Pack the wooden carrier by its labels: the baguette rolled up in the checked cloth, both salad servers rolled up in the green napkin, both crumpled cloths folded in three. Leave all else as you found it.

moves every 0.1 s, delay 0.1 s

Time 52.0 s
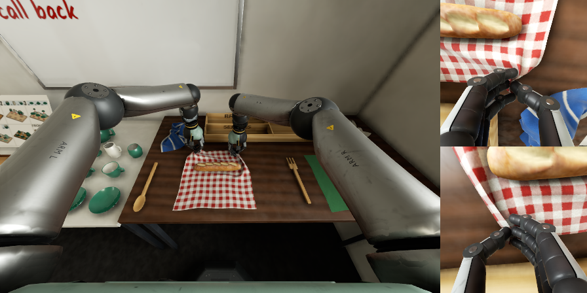C546 R523649385498600501400498500000t500487645i523501647m500503647r477501647e557551321 L471639382500600500400500500000t500503642i523497644m500488647r477498643e435542320 E500546

R501495497i500495497
R501491496t500512494
R501489496
R501489496500500499500r500499500
R501489495
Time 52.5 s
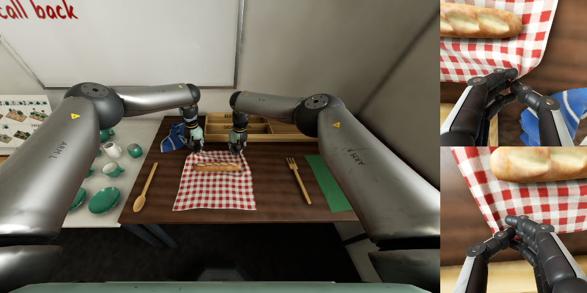C546 R524646384498600501400498500000t500495643i523496643m500506648r477495643e559548320 L471639381500600500400500500000t500503642i523497644m500488647r477498643e435542320 E500546

R501487495500500499500
R502485495m500489494r500501500
R502486495499500499500
R502490496
R500496497500500499500t500505498i500503501m500491496r500503501
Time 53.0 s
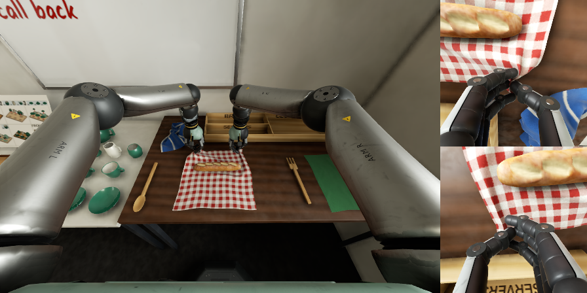C546 R524640382499600500400499500000t500495642i523496643m500507648r477495643e560544320 L471639381500600500400500500000t500503642i523497644m500488647r477498643e434542320 E500546

Rt500497501i500506503m500495498r500506503
Rt500496501i500506503m500496498r500506503
Rr500505502
Rt500492501i500510502m500504500r500510502
Rt500481502i500522502m500513500r500522502
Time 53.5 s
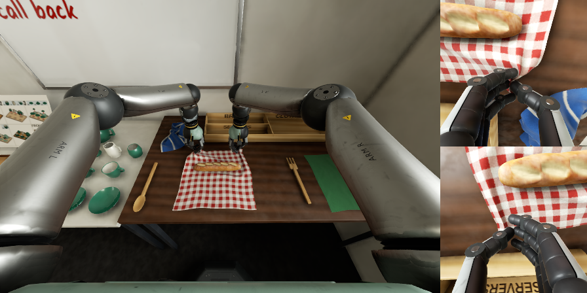C546 R524639382500600500400500500000t500492643i523501645m500507647r477501646e560543320 L471639381500600500400500500000t500503642i523497644m500488647r477498643e435542320 E500546

Rt500476501i500526501m500526500r500526501
Rt500478501i500520500r500520500
Ri500515499m500517499r500516499
hold
Rt500497500m500503500
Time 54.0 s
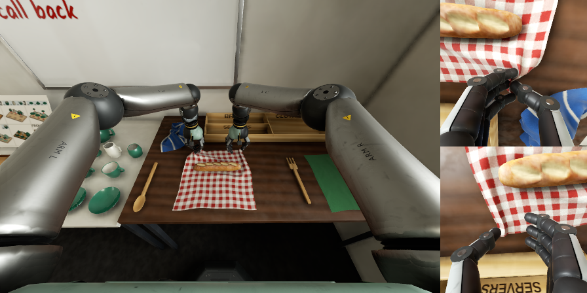C546 R524639382500600500400500500044t500468645i523527647m500530647r477528647e560543320 L471639381500600500400500500000t500503642i523497644m500488647r477498643e435542320 E500546

Ri500503500m500501500r500502500
hold
R501499499t500498500i500502500m500501500r500501500
R502500499500500501500t500495500i500505500m500504500r500505500
R504501500i500505500
R507503502500500501500m500504500
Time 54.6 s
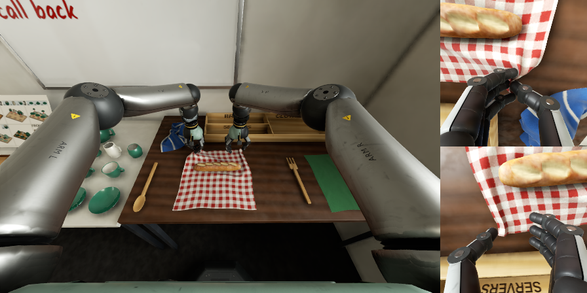C546 R525639382499600500400499500054t500464645i523535646m500535647r477535647e561543320 L471639381500600500400500500000t500503642i523497644m500488647r477498643e435542320 E500546

R508504503
R509505503500500501500
R509506503
R507506502501500502500
R504506501
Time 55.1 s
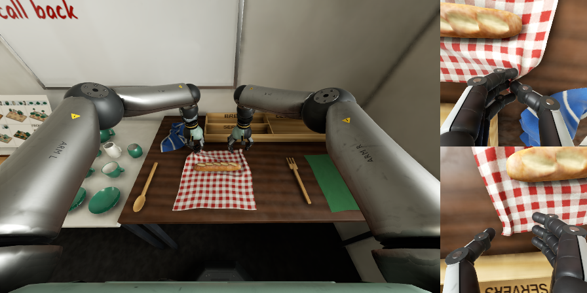C546 R529642384498600500400498500059t500461645i523538646m500538647r477538646e562545320 L471639381500600500400500500000t500503642i523497644m500488647r477498643e435542320 E500546

R503506499
R501507499
R500507499
R500508498
R500507498
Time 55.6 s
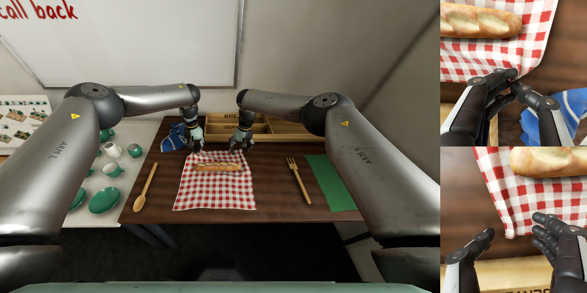C546 R530646385497600500400497500059t500461645i523538646m500538647r477538646e563548320 L471639381500600500400500500000t500503642i523497644m500488647r477498643e434542320 E500546

R500505498
R500503498
R500502498
R500501498
R500501498
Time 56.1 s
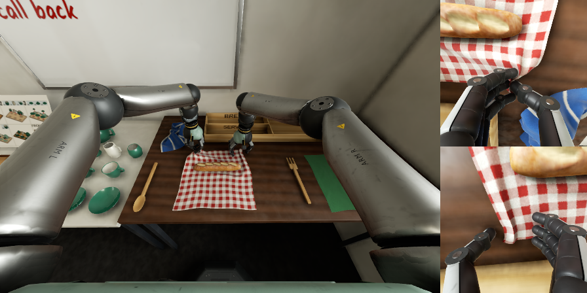C546 R530649385497600500400497500059t500461645i523538646m500538647r477538646e562550321 L471639381500600500400500500000t500503642i523497644m500488647r477498643e434542320 E500546

hold
Rt500499500
hold
hold
Rt500501500m500499500r500499500 L501499499
Rt500505499i500498500m500497499r500498500 L502500499
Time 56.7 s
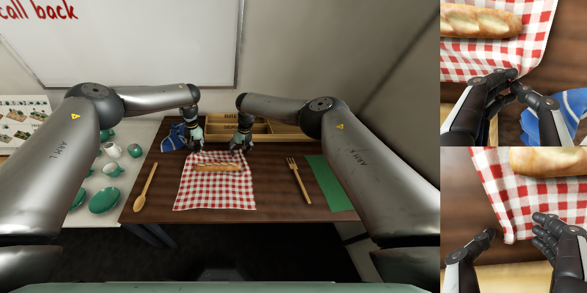C546 R529649385497600500400497500060t500460645i523538646m500538647r477538646e562550321 L471639382500600500400500500000t500503642i523497644m500488647r477498643e435542320 E500546

R500501498t500511499i500495500m500495500r500495500 L502500498
Rt500511498m500495499r500495499 L502500498
Rt500515497i500492499m500492499r500492499 L502500499
R499500498t500512498i500492499m500492499r500492499 L502500499
Rt500512498i500491499m500492499r500492499 L502500499
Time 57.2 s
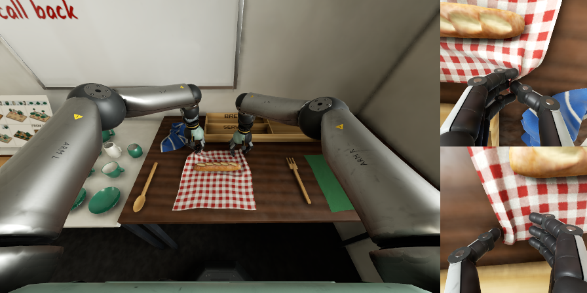C546 R529649385497600500400497500038t500474643i523530646m500530646r477530646e562550321 L472639382500600500400500500000t500503642i523498644m500488647r477498643e436543320 E500546

R499499498i500493500m500493500r500493500 L503500498
Rt500509498i500493499m500493499r500493499 L503500498
Rt500495503i500501501m500501501r500501501 L502500498
Rt500494503i500499501m500499501r500499501 L501500498
R499499499t500499502 L502500499
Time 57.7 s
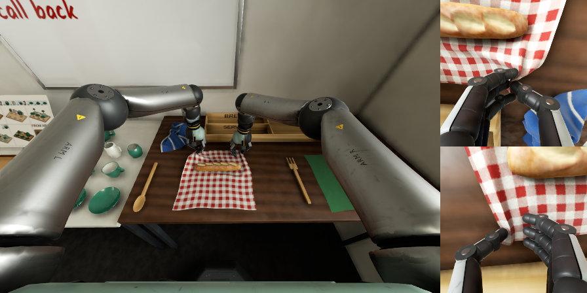C546 R529649385497600500400497500027t500479643i523524646m500524646r477524646e562550321 L473640382500600500400500500000t500503642i523498643m500488647r477498643e437543320 E500546

Rt500507498i500495499m500496499r500496499
R500500498t500510497i500494499m500494499r500494499
Rt500495502i500500501m500500501r500500501
Ri500502501m500502501r500502501
Rt500491503
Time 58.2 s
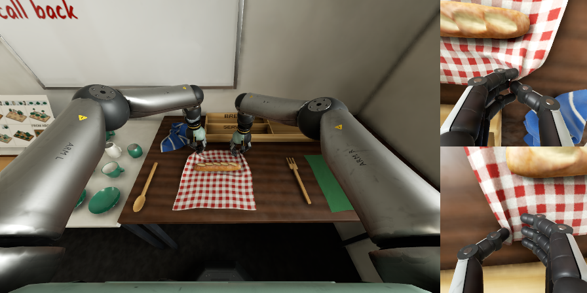C546 R528649385497600500400497500020t500483643i523520646m500521646r477521646e561551320 L473640382500600500400500500000t500503642i523498643m500488647r477498643e437543320 E500546

Rt500493502i500502500
Rt500494501
Rt500494501
hold
R501499498t500495501
R501497498
R500495498t500497501
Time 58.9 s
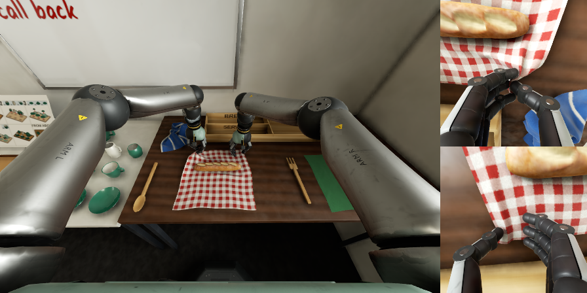C546 R528649385497600500400497499031t500474645i523523647m500523646r477523646e561550321 L473640382500600500400500500000t500503642i523498643m500488647r477498643e437543320 E500546

R499495498i500502500m500502500r500502500 L500499498
R498496498t500497500i500505500m500506500r500506500
R497498498t500494499i500509500m500509500r500509500
R496499499t500491499i500511500m500511500r500511500
R496499498i500509500m500509500
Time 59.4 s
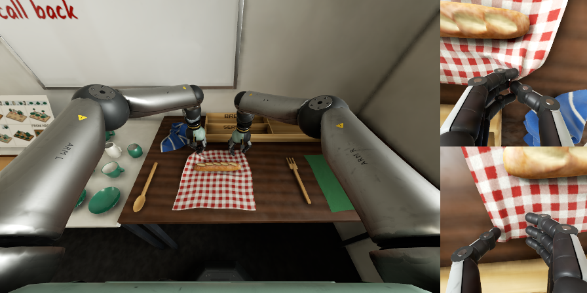C546 R527648385497600500400497500045t500468645i523530647m500531647r477531647e561550321 L473640382500600500400500500000t500503642i523498643m500488647r477498643e437543320 E500546

R496499498
R496499498t500497500
R496499498m500501500
R496499498r500501500
R497499498
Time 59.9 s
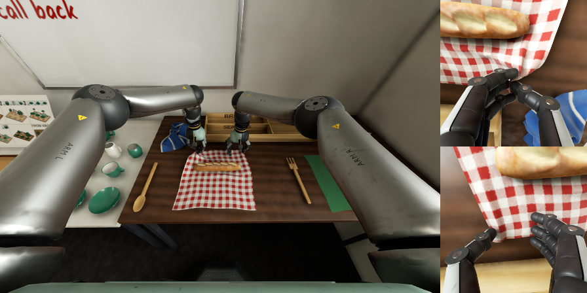C546 R525647385497600500400497500055t500463645i523536647m500536647r477535646e559550321 L473640382500600500400500500000t500503642i523498643m500488647r477498643e437543320 E500546

hold
R500500498
hold
R500502498
R500503499
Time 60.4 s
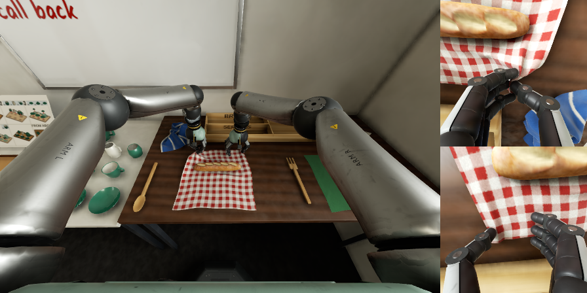C546 R524648385497600500400497500055t500463645i523536647m500536647r477536646e558550320 L473640382500600500400500500000t500503642i523498643m500488647r477498643e437543320 E500546

R500503498
R501503498
R501503498
hold
hold
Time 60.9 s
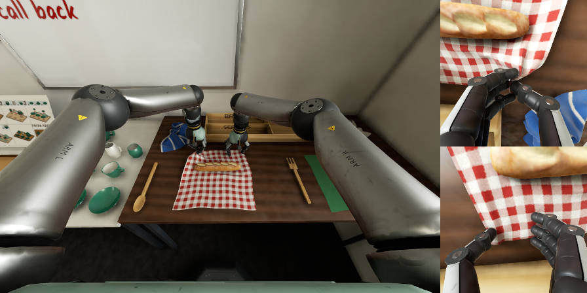C546 R524649385497600501400497500055t500463645i523536647m500536647r477536646e557551321 L473640382500600500400500500000t500503642i523498643m500488647r477498643e437543320 E500546

Rt500501500i500499500m500499500r500499500 L501500499
L502500499
Rt500507500i500496500m500496500r500496500 L502500499
Rt500502500i500497500m500497500r500497500 L502500499
Rt500504501i500495500m500495500r500495500 L502500498
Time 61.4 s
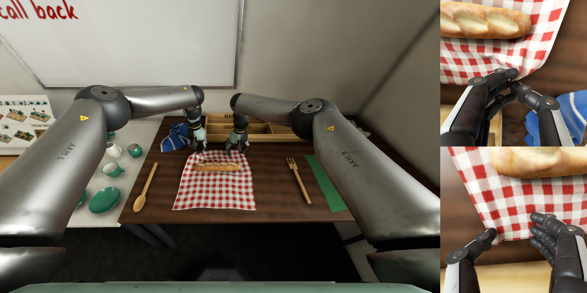C546 R525649385497600501400497500051t500465644i523533647m500533647r477533646e557551321 L474640382500600500400500500000t500503642i523498643m500488647r477498643e438544320 E500546

R499503497t500504501i500495500m500495500r500495500 L502500498
Ri500495500m500495500r500495500 L502500499
Rt500505500i500495500m500495500r500495500 L502500499
Rt500505500i500495500m500495500r500495500 L502500499
R499504498t500507500i500495500m500495500r500495500 L502501499
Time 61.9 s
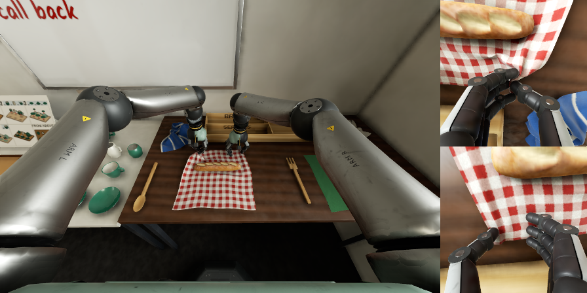C546 R525649385498600501400498500042t500468645i523527647m500527647r477527646e557551321 L475641382500600500400500500000t500503642i523498643m500488647r477498643e439544321 E500546

Rt500505500i500495500m500495500r500495500 L502501499
R499504497t500505500i500496500m500496500r500496500 L502500499
Rt500505500m500497500
Rt500505500
Rt500505500
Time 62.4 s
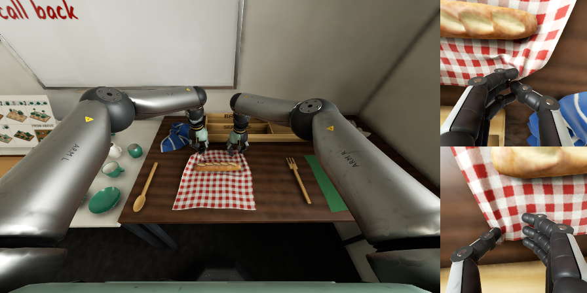C546 R525649385498600501400498500032t500472645i523522647m500522647r477522646e557551321 L476641382500600500400500500000t500503642i523498643m500488647r477498643e440545321 E500546

Rt500505500
Rt500504499i500497499m500497499r500498499
Rt500510497i500494498m500494498r500494498
Rt500514496i500491498m500491498r500491498
hold
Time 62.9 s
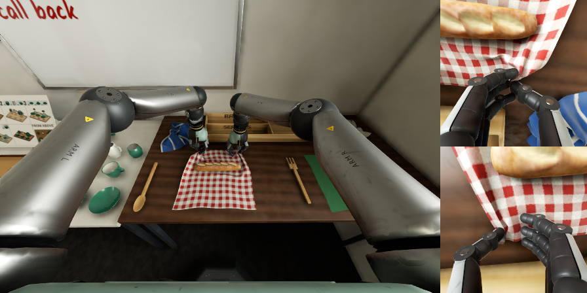C546 R524649385497600501400497500021t500479643i523518646m500518645r477518645e557551321 L476641382500600500400500500000t500503642i523498643m500488647r477498643e440544321 E500546

Rt500507498
Rt500501500i500498500m500498500r500498500 L500499498
Rt500498502i500499501m500500501r500500501
Rt500496502i500501501
Rt500495502m500501501r500501501
Rt500496502i500501501r500501501
Rt500495502m500501501
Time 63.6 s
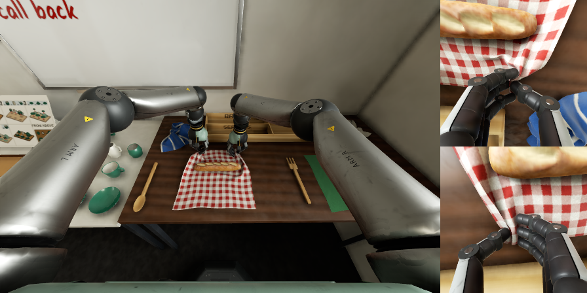C546 R524650385497600501400497500010t500485642i523513645m500513645r477513645e557552321 L476641382500600500400500500000t500503642i523498643m500488647r477498643e440544320 E500546

Rr500501501
Rt500496502i500501501
Rt500496502i500502501m500502501r500502501
Ri500503501
Rt500497501i500501500m500501500r500501500
Rt500501500i500498499m500498499r500498499
Rt500505499i500496499m500496499r500496499
Rt500508498i500494499m500495499r500495499
R501501497t500510497i500494498m500494498r500494498
Rt500509497i500494498m500494498r500494498
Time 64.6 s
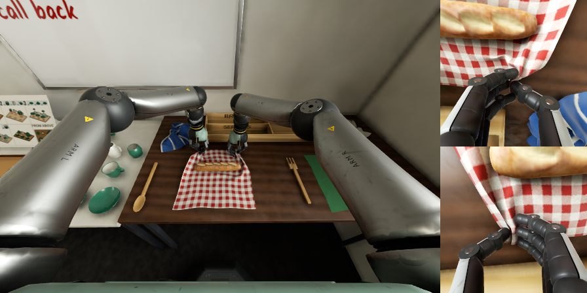C546 R524650385497600501400497500007t500487642i523511645m500511645r477511645e557552321 L476641382500600500400500500000t500503642i523498643m500488647r477498643e440544320 E500546

R501500498t500508497i500495498m500494498r500495498
Ri500496499r500496499
Rt500506498m500494499
Ri500498500r500498500
R500499498m500493498r500498500
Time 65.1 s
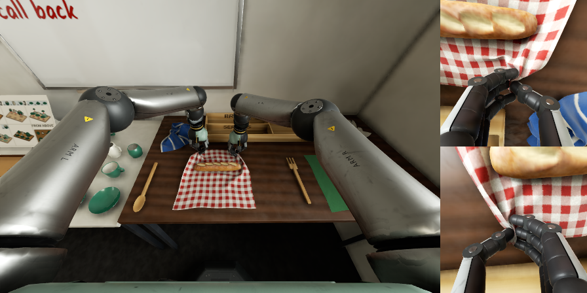C546 R524650385497600500400497500000t500492641i523504643m500509645r477505643e558552321 L476641382500600500400500500000t500503642i523498643m500488647r477498643e440544320 E500546

Rt500507497i500498500
Rm500492498r500498500
hold
Rt500508497
Ri500499500r500498500
Rm500492497
Rt500509496i500499500m500491497
Ri500499500
R500499498r500498499
R500497497i500499500m500490497
R500495497e497497499
R501494497i500499500r500499500e498494500
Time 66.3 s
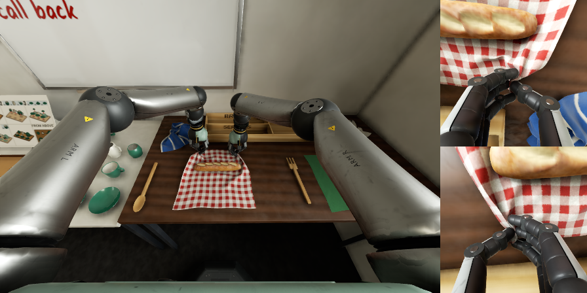C546 R524649385497600500400497499000t500493642i523501643m500510647r477501643e558551321 L476641382500600500400500500000t500503642i523498643m500488647r477498643e440544320 E500546

R501493496e498496500
R501492496500500499500t500508496i500499500m500489496e496498499
R501491496r500499500
R500490495500500498500
R500487494i500499500
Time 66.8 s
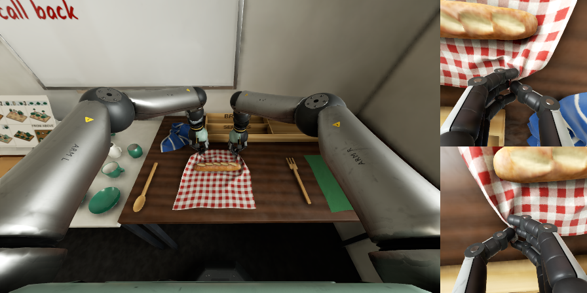C546 R524646384498600500400498499000t500494642i523500643m500510647r477500644e559547320 L476641381500600500400500500000t500503642i523498643m500488647r477498643e440544320 E500546

R500489492500500498500m500488496
R501491494
R500495497t500509497
Rr500499500
Rt500509496
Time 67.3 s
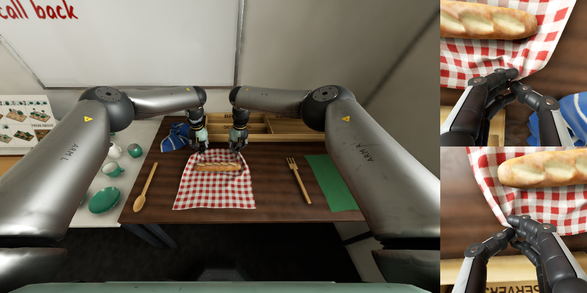C546 R524641382500600501400500500000t500494642i523499643m500510648r477500644e560544320 L476641382500600500400500500000t500503642i523498643m500488647r477498643e439544320 E500546

Rt500509496i500499500m500487495r500498500
hold
R500495496m500486495 L500494496
R500488492t500510495 L499488492
R501484489i500499499r500499499 L499484489
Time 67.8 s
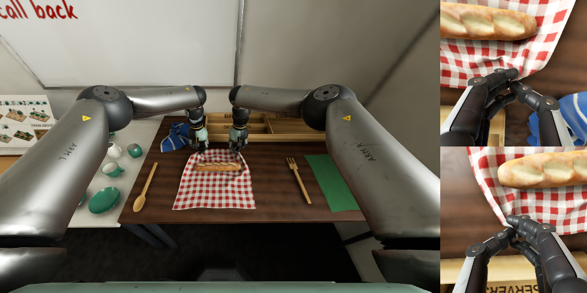C546 R524640381500600500400500500000t500494642i523498643m500511648r477498644e561543320 L476640381500600500400500500000t500503642i523498643m500488647r477498643e439544320 E500546

R501484487i500499500 L500484488
R500486487 L500486487
R500488487499500500500 L500488487
R501490487 L500490486
R500491485 L500491485
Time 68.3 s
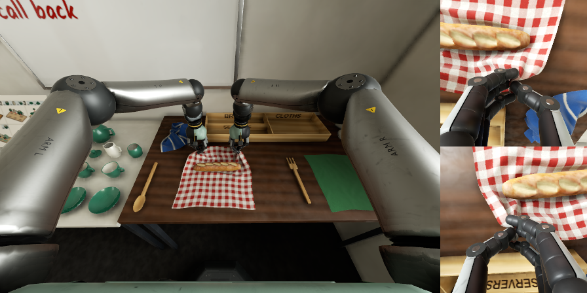C546 R524632375500600500400500500000t500495642i523497643m500511648r477498643e568537319 L476632374500600500400500500000t500503642i523498643m500488647r477498643e431538319 E500546

R501492483 L500491484
R501492483 L500492483
R500494483 L500494483e493492497
R500496483 L501496483e495488496
R501498483 L500498484e496491497
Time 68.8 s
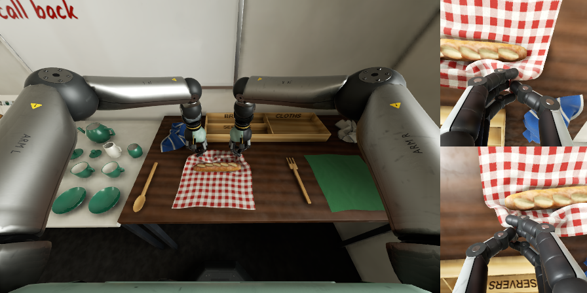C546 R524629367500600500400500499000t500495642i523497643m500511648r477498643e574534318 L476629367500600500400500500000t500503642i523498643m500488647r477498643e426534317 E500546

R501500484501500500500 L500499484501500500500e492496497
R500501485502500500500 L500501485502500500500
R500502486502500500500m500485494 L500502486502500499500
R500502486502500500500 L501502486502500499500
R500503485502500500500 L500503486502500500500
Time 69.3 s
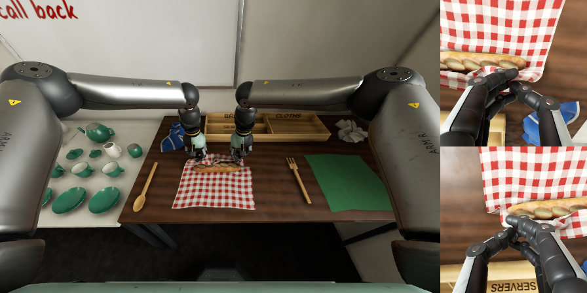C546 R524630360500600503400500500000t500495642i523497643m500511648r477498643e580534316 L476630359500600503400500500000t500503642i523498643m500488647r477498643e421531315 E500546

R500505486504500500500e508500498 L500505486503500500500
R500507486505500500500e508500498 L500507486505500500500
R500508487505500500500 L500508486506500500500
R500509488505500500500 L500509487506500500500
R501509489505500500500 L500508489505500500500
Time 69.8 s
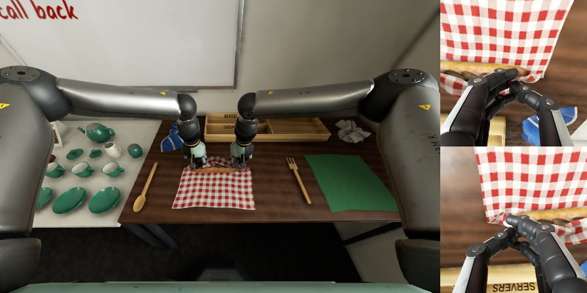C546 R524634353500599512400500500000t500495642i523497643m500511648r477498643e586535315 L476634352500599512400500500000t500503642i523498643m500487647r477498643e414533314 E500546

R500507490504500500500 L500507491504500500500
R500505492504500500500 L500505493503500500500e497509501
R500505493504500500500 L500505493503500500500
R500505494503500500500 L500505494503500500500
R501504495503500500500 L500504495503500500500
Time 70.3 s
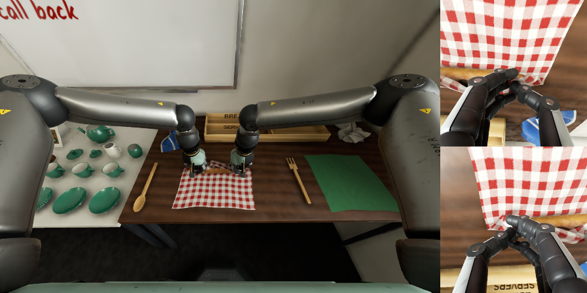C546 R524638349500598519400500500000t500495642i523497643m500511648r477498643e588537315 L476638349500598519400500500000t500503642i523498643m500487647r477498643e412536314 E500546

R501502497 L500502496503500500500
hold
hold
hold
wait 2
R500499498 L501499500
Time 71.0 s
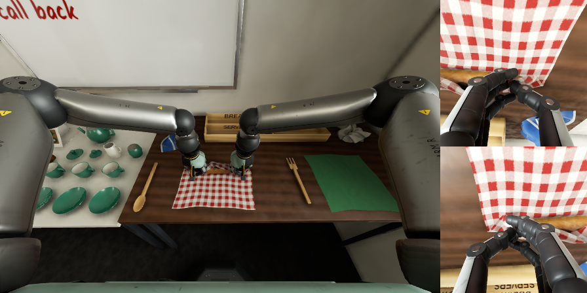C546 R524639348500598520400500500000t500495642i523497643m500511648r477498643e588537315 L476639348500598521400500500000t500503642i523498643m500487647r477498643e412537314 E500546

hold
hold
L499499499
R503500499499500500500 L497499498498500500500
R506500498497500500500 L494500498496500500500
R508500498495500500500 L493500498495500500500
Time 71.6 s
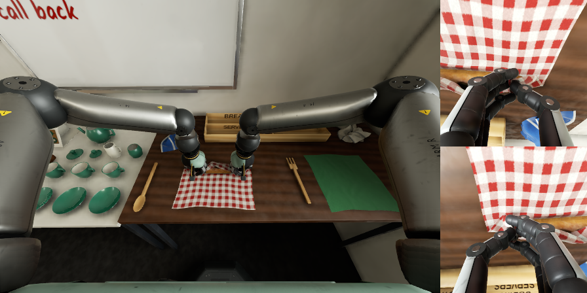C546 R525639348500598520400500500000t500495642i523497643m500511648r477498643e588537315 L476639348500598520400500500000t500503642i523498643m500487647r477498643e412537314 E500546

R507500498495500500500 L494501498495500500500
R506501497495500500500 L495501497495500500500
R505502497495500500500 L496501497496500500500
R504502498496500500500 L496502497496500500500
R503502498496500500500 L497503498495500500500
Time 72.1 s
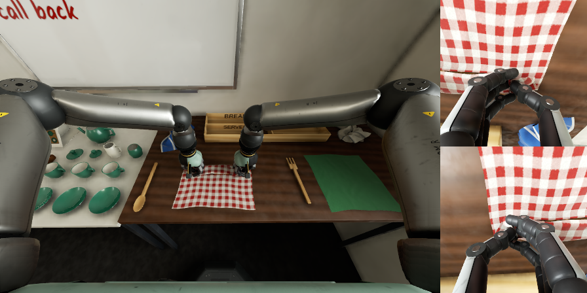C546 R528640347500599511400500500000t500495642i523497643m500511648r477498643e590538314 L473640347500599511400500500000t500503642i523498643m500487647r477498643e410538313 E500546

R502503497495500500500 L497503498495500500500
R502504498495500500500 L498503497495500500500
R502504498496500500500 L498504497496500500500
R501504498496500500500 L499505498496500500500
hold
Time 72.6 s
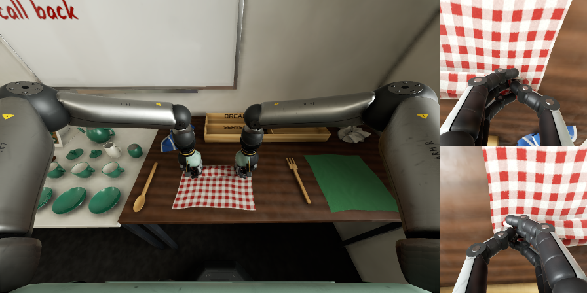C546 R529642346500600502400500500000t500495642i523497643m500511648r477498643e589540315 L471642346500600502400500500000t500503642i523498643m500487647r477498643e411540314 E500546

hold
hold
hold
R501500498507500500500 L500499498507500501500
R501500498513500499500 L500500498514500501500
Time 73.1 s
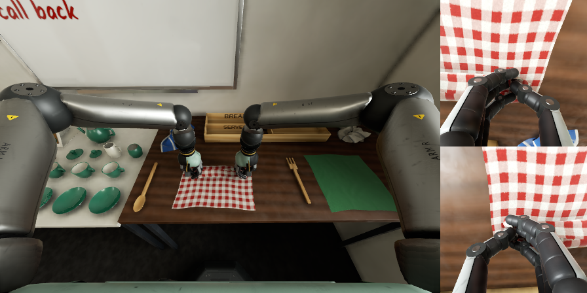C546 R529643346500600501400500500000t500495642i523497643m500511648r477498643e589540315 L471643346500600501400500500000t500503642i523498643m500487647r477498643e411540314 E500546

R501499497516500500500 L500499497516500500500
R500499497517500500500e506497497 L499499497516500500500e494498497
R500500498517500500500 L499500498517500500500
R500500499516500500500 L500500499517500500500
R501501498516501500500 L500500498516500500500
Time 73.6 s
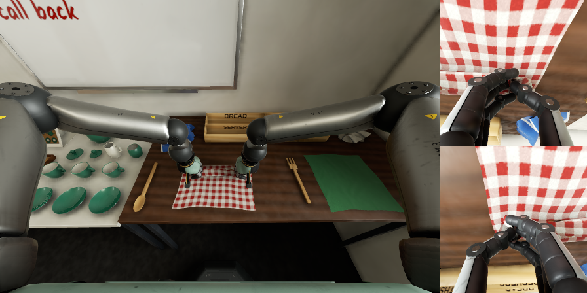C546 R530643346500595531400500499000t500495642i523497643m500511648r477498643e593539314 L471643346500595531400500500000t500503642i523498643m500487647r477498643e407539312 E500546

R501500498516500500500 L500500497516500500500
R501500497517500500500 L500500497516500500500
R501500498516500500500 L500500498516500500500e510504505
R501501497516500500500 L500500498517500500500
R501501498516500500500e483508507 L499500498516500500500
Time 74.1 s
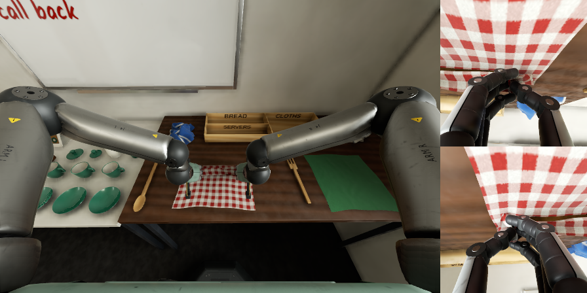C546 R530643346500580560400500500000t500495642i523497643m500511649r477498643e590543315 L471643346500580560400500500000t500503642i523498643m500487648r477498643e410542314 E500546

R500500498510500500500t500503498i500506501m500492496r500506502 L499500497510500500500t500498499i500495502m500507497r500495502
R500499499t500490501i500517503m500503497r500517503 Lt500512502i500486503m500497498r500486503
Rt500481502i500522503m500511498r500522503 Lt500521503i500480503m500491499r500480503
Rt500480503i500519502m500513499r500519502 L500500499t500522503i500483502m500490499r500483502
Ri500513501m500511500r500513501 Li500489501r500489501
